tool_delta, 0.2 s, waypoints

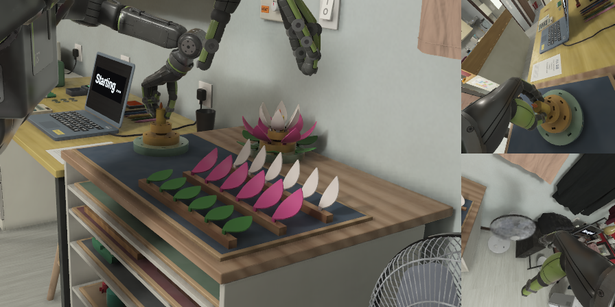R 33 106 712, 0 100 -1, 100 0 8, 96, tips 15 -12 123, 21 106 124, 4 106 125, -13 107 122, -28 104 102. L -173 384 1591, -3 100 -1, 87 2 -49, 19, tips 15 -27 124, 24 -61 125, 6 -60 125, -10 -40 64, -21 -39 58. Base. Camera 493, 1 29 96, 100 -4 0

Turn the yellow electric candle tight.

R500500500 L500500500500500500484t502481494i498510496m499511495r500500497l501500497 B500500500
